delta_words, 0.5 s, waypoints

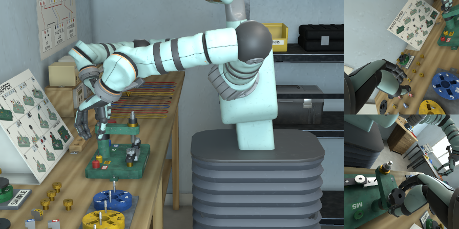R -226 454 1728, -1 100 1, 52 1 -85, 50, tips 12 8 105, 20 71 106, 5 70 105. L -195 399 1320, 0 100 0, 92 0 -40, 19, tips 13 -24 105, 20 -55 105, 5 -55 105. Base. Camera 617, 0 26 97, 100 1 0

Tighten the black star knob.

R right 1 near 2 ccw 21 tipright 1 open 1t500500500m500500500 L right 1 open 1t500501500i500500500m500500500 B500500500
